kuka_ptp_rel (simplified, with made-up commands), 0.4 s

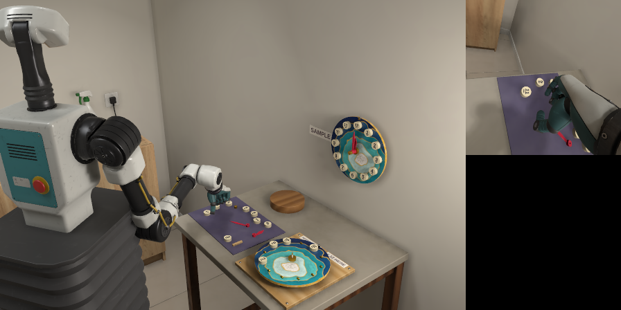R joints 16 -1 83 4 -63 -8, 537 -209 841, -1 1 -100, 99 13 -1, 22, tips 17 21 107, 17 73 107, 7 44 74, -10 40 66, -21 39 60. Torso joints 440. Base. Camera -821 -797 1729, 85 32 -41, 34 -94 -4

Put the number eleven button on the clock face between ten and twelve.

PTP_REL {A1 1.55, A2 -4.64, A3 -4.83, A4 -5.83, A5 3.43, A6 1.76}
